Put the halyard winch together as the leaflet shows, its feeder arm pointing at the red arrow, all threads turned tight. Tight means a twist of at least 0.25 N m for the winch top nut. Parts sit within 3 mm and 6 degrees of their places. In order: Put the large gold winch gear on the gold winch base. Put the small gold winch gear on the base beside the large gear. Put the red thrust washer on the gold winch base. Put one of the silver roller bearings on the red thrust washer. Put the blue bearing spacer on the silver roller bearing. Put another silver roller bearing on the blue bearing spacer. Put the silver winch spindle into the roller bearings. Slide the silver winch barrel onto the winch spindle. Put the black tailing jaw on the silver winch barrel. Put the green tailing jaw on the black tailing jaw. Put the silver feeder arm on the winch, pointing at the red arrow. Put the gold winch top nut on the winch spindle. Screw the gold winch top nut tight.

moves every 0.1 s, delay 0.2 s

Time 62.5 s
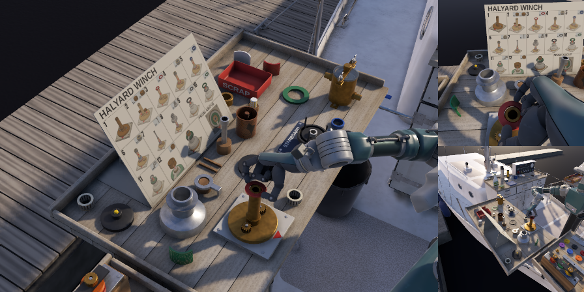C545 R524739448452580463437498578028t516518607i516577608m506545564r489543557l478542552e641722468

R499502498503500497500
R499503498504500496500
R500504498504500496500
hold
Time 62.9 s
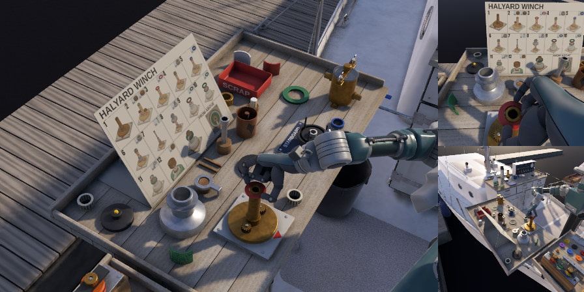C545 R524740448456583466437498578028t516518607i516577608m506545564r489543557l478542552e638722468

R500500498501500499500
R500499499
hold
hold
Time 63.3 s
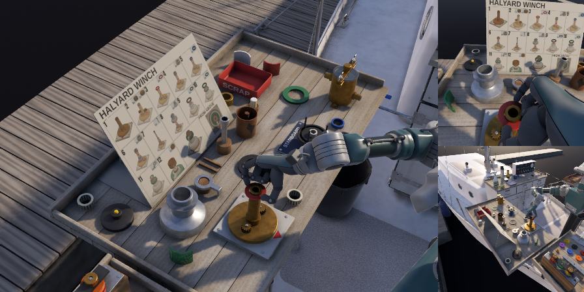C545 R524740448458585468437498578028t516518607i516577608m506545564r489543557l478542552e637721469

hold
R500502498
R501504498
R501507498499500501500
R500510499
